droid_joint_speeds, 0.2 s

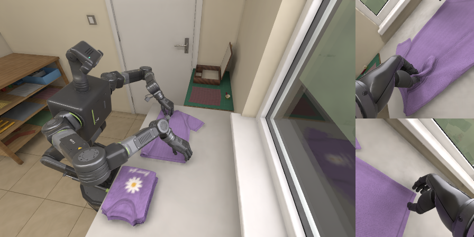R joints 115 34 -106 100 -117 67 -105, 604 -114 45, 0 0 -100, 100 -1 0, 41, tips 15 19 125, 21 75 125, 4 75 126, -13 76 121, -27 78 109. L joints 78 63 -66 133 55 -75 53, 460 200 23, 0 0 -100, -96 27 0, 0, tips 15 -40 125, 22 -53 126, 3 -50 127, -13 -47 122, -28 -48 109. Torso joints 150. Base. Camera 666 -626 749, -12 74 -66, 99 16 1

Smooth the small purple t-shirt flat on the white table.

[0.00, 0.00, 0.00, 0.00, 0.00, 0.00, 0.00, 0.57, 0.000, 0.000, 0.000, 0.000, 0.000, 0.000, 0.000, 0.000, 0.000, 0.000, 0.000, 0.000, 0.000, 0.000, 0.000, -0.02, 0.05, 0.03, 0.07, -0.07, 0.07, 0.02, 1.00, 0.000, 0.000, 0.000, 0.000, 0.000, 0.000, 0.000, 0.000, 0.000, 0.000, 0.000, 0.000, 0.000, 0.000, 0.000, 0.000, 0.000, 0.000, 0.00]
